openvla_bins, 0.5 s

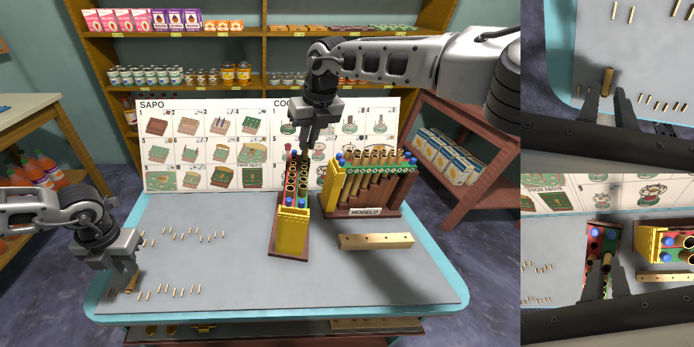R 118 -74 566, -3 68 73, 98 -13 16, 12. L -306 217 510, 0 78 63, 100 0 0, 21. Base. Head 0 39. Camera 553, 0 -78 -63

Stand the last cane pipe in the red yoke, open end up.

128 129 129 132 128 128 22 128 136 135 127 127 126 48 128 128 128 128 128
